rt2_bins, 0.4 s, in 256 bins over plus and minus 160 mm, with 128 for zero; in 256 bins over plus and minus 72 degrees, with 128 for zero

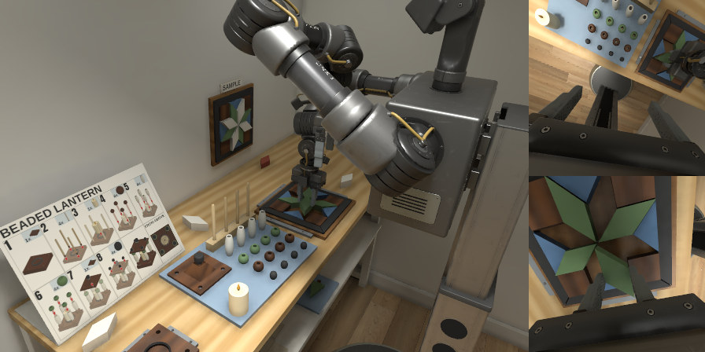R 421 -125 70, 0 0 -100, -100 0 0, 41. L 299 59 353, 0 0 -100, 18 -98 0, 110. Base. Camera -61 939 779, 47 -75 -47, -84 -54 3

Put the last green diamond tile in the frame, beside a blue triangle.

0 128 128 108 128 128 128 252 128 128 128 128 128 128 0 128 128 128
